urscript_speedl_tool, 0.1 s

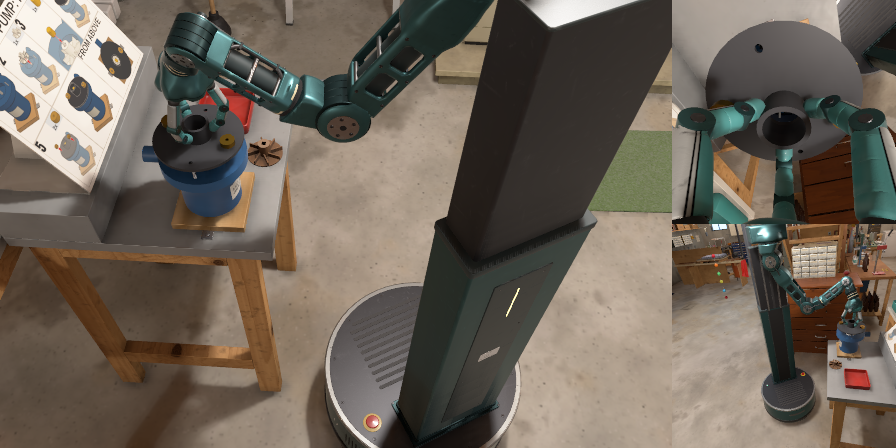R -257 823 827, 0 100 0, 60 0 -80, 42, tips 0 -29 152, 25 15 152, -26 15 152. Base. Camera 1050, 0 81 59, 100 0 0

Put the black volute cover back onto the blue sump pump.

speedl(in_tool([0.003, 0.000, 0.030, 0.00, 0.00, 0.00]), a=5)
rq_move(208)
set_thumb([0.000, 0.000, 0.000])
set_index([0.000, 0.000, 0.000])
set_middle([0.000, 0.000, 0.000])
set_base([0.000, 0.000, 0.00])
